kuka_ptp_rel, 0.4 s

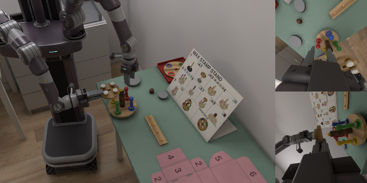R joints -37 84 8 64 -67 -81 111, 371 305 189, -22 97 0, -1 0 -100, 11. L joints 48 22 33 100 1 25 8, 300 456 204, 0 -1 -100, 84 -54 1, 42. Torso joints 877. Base. Camera 1444 370 1279, -70 8 -71, 11 99 0

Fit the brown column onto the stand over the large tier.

R: PTP_REL {A1 -6.38, A2 4.79, A3 -2.96, A4 -7.08, A5 2.97, A6 3.95, A7 4.15}
R: GRIP(0.0)
L: PTP_REL {A1 9.85, A2 7.41, A3 -1.21, A4 -7.22, A5 -0.44, A6 1.25, A7 15.69}
